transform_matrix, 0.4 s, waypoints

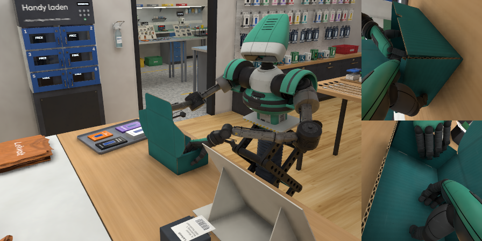R 595 -100 17, 1 0 -100, 33 94 0, 50, tips 15 15 124, 21 79 125, 4 80 125, -12 80 121, -27 82 109. L 591 69 38, 62 2 -78, -4 100 -1, 8, tips 12 -39 121, 21 -62 125, 4 -62 124, -13 -61 121, -28 -62 109. Base. Camera 1305 1065 706, -52 -78 -35, -83 56 -2
right matrix: -0.944 0.331 0.009 0.595 0.331 0.944 -0.001 -0.100 -0.009 0.002 -1.000 0.017; gripper: 0.050; thumb: 0.015 0.015 0.124; index: 0.021 0.079 0.125; middle: 0.004 0.080 0.125; ring: -0.012 0.080 0.121; little: -0.027 0.082 0.109
left matrix: -0.781 -0.038 0.624 0.591 -0.035 0.999 0.017 0.069 -0.624 -0.008 -0.781 0.038; gripper: 0.008; thumb: 0.012 -0.039 0.121; index: 0.021 -0.062 0.125; middle: 0.004 -0.062 0.124; ring: -0.013 -0.061 0.121; little: -0.028 -0.062 0.109
base: 0.000 0.000 0.000

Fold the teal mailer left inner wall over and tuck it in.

right matrix: -0.944 0.329 0.002 0.594 0.329 0.944 0.009 -0.100 0.002 0.009 -1.000 0.000; thumb: 0.018 0.016 0.125; index: 0.021 0.081 0.126
left matrix: -0.789 -0.041 0.614 0.594 -0.036 0.999 0.020 0.067 -0.614 -0.006 -0.789 0.030; gripper: 0.011; thumb: 0.012 -0.038 0.121; index: 0.021 -0.064 0.125; middle: 0.003 -0.062 0.124; ring: -0.013 -0.062 0.121; little: -0.028 -0.063 0.109
